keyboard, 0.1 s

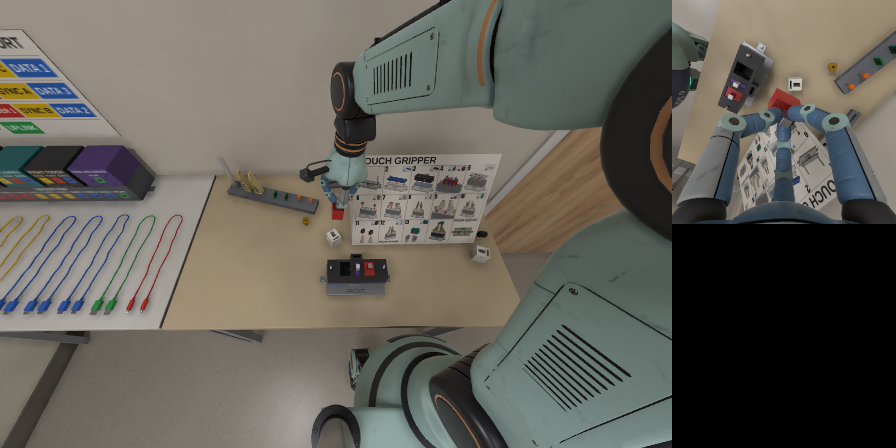R 8 432 337, -11 99 -6, -3 6 100, 8, tips 0 -11 145, 12 7 146, -10 6 146. Base. Head 0 58. Camera 705, 0 85 53, 100 0 0

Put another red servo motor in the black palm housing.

> d6 f4 s26 x8
